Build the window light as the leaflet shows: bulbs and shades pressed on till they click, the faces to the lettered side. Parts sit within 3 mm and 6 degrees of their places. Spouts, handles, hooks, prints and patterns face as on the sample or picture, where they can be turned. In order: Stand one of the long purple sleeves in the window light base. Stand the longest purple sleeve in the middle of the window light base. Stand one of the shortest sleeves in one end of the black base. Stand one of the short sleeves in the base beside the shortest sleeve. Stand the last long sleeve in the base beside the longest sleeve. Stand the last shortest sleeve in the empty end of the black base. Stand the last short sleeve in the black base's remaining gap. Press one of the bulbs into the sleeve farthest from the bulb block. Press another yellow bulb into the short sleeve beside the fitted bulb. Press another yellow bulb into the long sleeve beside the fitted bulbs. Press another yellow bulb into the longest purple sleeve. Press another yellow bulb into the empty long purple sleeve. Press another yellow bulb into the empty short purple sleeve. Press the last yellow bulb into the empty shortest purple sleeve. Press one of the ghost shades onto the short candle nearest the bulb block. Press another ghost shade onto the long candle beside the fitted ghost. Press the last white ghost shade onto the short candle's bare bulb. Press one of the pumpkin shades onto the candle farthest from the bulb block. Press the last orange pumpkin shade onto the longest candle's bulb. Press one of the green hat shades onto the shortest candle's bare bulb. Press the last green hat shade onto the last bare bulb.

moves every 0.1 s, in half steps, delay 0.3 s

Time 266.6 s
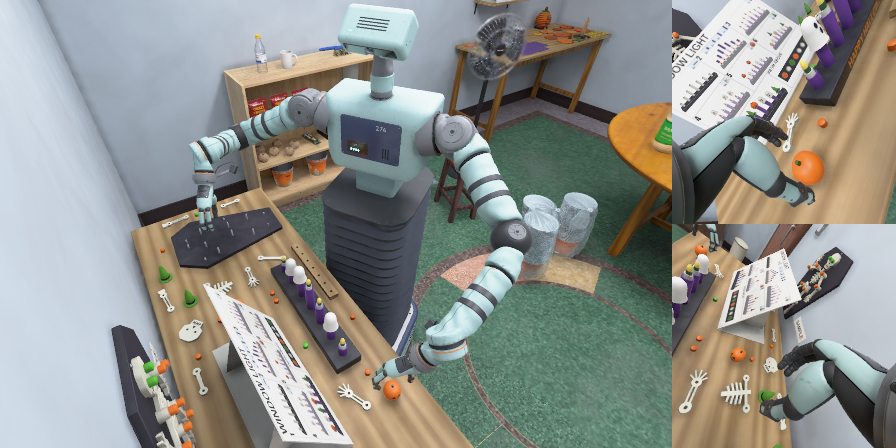C540 R405677465500600500495500400045t512511604i520568605m505568605e410656557 L531724364500600500599500513064t513499605i520422606m505423605e599651414

L500528502t500497500i500503500m500504500
L500514502498500500500t500501500m500501500
Lt500495499i500501499m500504499
L502500502t500499500m500501500
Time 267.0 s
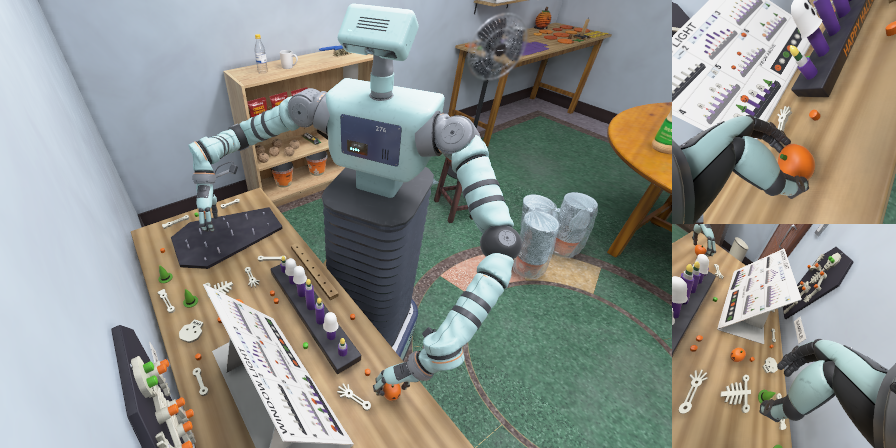C540 R405677465500600500495500400045t512511604i520568605m505568605e410656557 L531732364500600501599500513044t513490605i520433606m505433605e595656415

Lt500498500m500502500
Lt500494500i500503500m500504499
Lt501488499i500506500m500506499
Lt501487498m500507498
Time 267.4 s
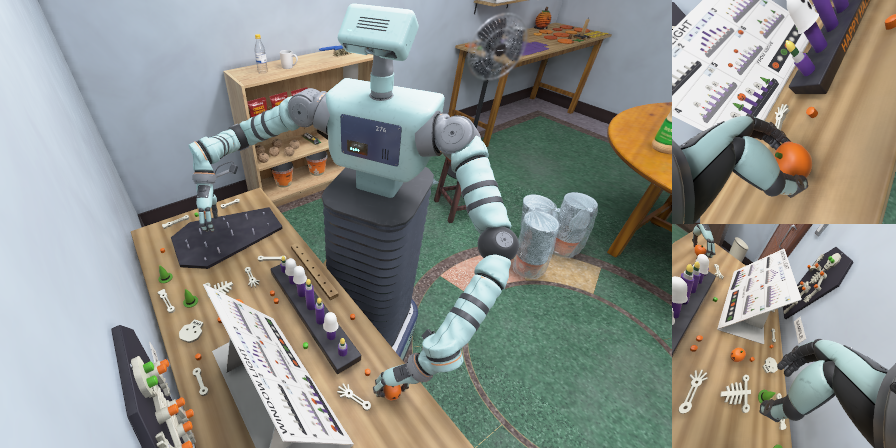C540 R405677465500600500495500400045t512511604i520568605m505568605e410656557 L531733364500600500599500513041t513489605i520434605m505435605e594657416

L502494502t501487498i499507499m500508498
L500482502500498500500t500490499i499506500m500506499
L498466502500496500500t500493499i499504499m500505499
L494450501500484500500t500495500i500503500m500504500e522460486
L486442500500472500500t500496500m500503500
